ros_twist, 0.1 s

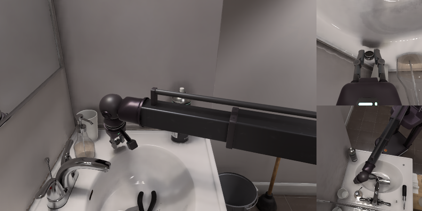R 915 367 891, 31 -24 -92, 3 97 -24, 22. Camera 272 774 1423, 65 -60 -46, -68 -73 0

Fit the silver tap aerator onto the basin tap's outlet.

twist: {linear: {x: -0.130, y: 0.103, z: 0.114}, angular: {x: -0.26, y: -1.15, z: -0.17}}
gripper: {position: 0.000}
